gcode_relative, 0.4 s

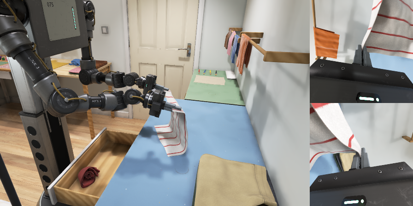R 685 -44 1016, 98 6 -20, 19 8 98, 2. L 583 160 1018, 98 -6 -20, -20 -8 -98, 2. Base. Camera 796 -821 1410, -25 87 -42, 96 27 0

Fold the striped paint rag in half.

T1 G91 G1 X24.6 Y10.7 Z-26.8 A-1.9 B5.0 C-0.2 S5.0
T2 G91 G1 X25.5 Y11.0 Z-26.0 A-1.8 B5.2 C-0.1 S0.0
